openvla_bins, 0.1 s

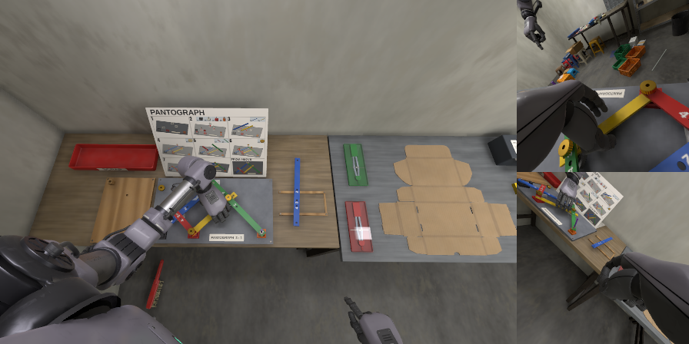R 273 418 664, 0 38 93, -18 -91 37, 0, tips 33 78 95, 26 110 121, 5 40 64, -11 37 59, -27 36 54. L -171 154 915, -7 43 90, -63 -72 30, 44, tips 15 -18 125, 23 -76 126, 5 -76 125, -13 -77 122, -34 -77 109. Base. Head 35 68. Camera 939, 0 -38 -93

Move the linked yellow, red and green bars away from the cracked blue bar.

128 128 128 128 128 128 0 128 128 128 128 128 128 128 128 128 128 128 128 128 128 128 128 128 129 128 128 128 116 128 128 128 128 128 128 128 128 128 128 128 128 128 128 128 128 128 128 128 128
